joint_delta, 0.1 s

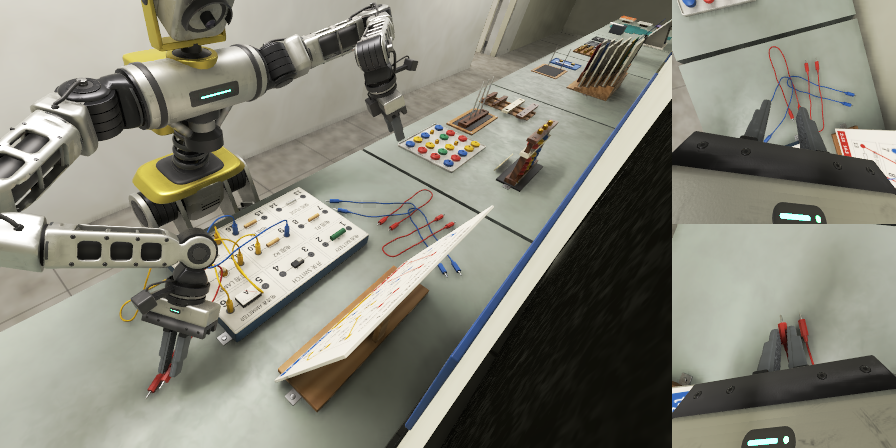R joints 83 58 -105 117 -134 96 129, 426 -343 856, 28 -55 -79, -89 -45 0, 11. L joints 133 64 -116 127 87 -103 -64, 378 329 1060, 24 41 -88, 86 -50 0, 37. Torso joints 385. Base. Camera 779 -411 1470, -44 60 -67, 74 66 11

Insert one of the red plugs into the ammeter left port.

R557520574502673498450489 L499500499500499501501500 B500500500
